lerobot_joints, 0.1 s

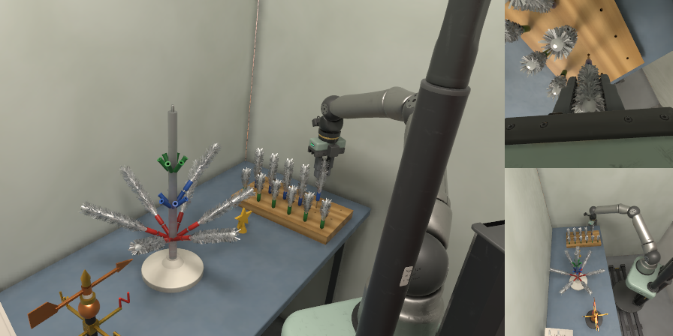R joints 40 58 48 71 -43 68 3, 663 -164 154, 1 0 -100, 11 -99 0, 31. Torso joints 548. Base. Camera -441 520 787, 83 -33 -45, -33 -94 8
{"j1.pos": 39.9, "j2.pos": 58.4, "j3.pos": 47.9, "j4.pos": 71.0, "j5.pos": -42.7, "j6.pos": 68.0, "j7.pos": 3.0, "grip.pos": 28, "t1.pos": 547.6, "forward.pos": 0.0, "left.pos": 0.0, "turn_left.pos": 0.0}

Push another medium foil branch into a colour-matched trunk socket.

{"j1.pos": 41.8, "j2.pos": 54.2, "j3.pos": 50.7, "j4.pos": 71.8, "j5.pos": -41.1, "j6.pos": 72.0, "j7.pos": 2.6, "grip.pos": 25, "t1.pos": 547.0, "forward.pos": 0.0, "left.pos": 0.0, "turn_left.pos": 0.0}
